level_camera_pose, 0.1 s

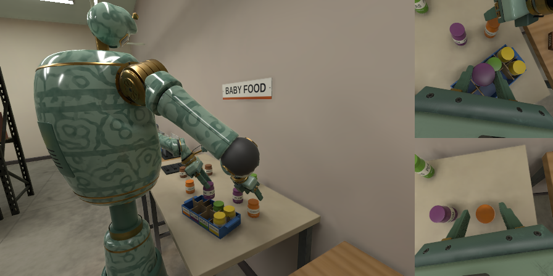R 179 433 780, 47 82 32, 56 0 -83, 64. L -19 387 815, 57 82 -7, -12 -1 -99, 46. Base. Camera 1388, -1 21 98, 100 5 0
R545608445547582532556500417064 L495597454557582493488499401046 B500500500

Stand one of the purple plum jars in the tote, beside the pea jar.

L495597454557582492488499401036
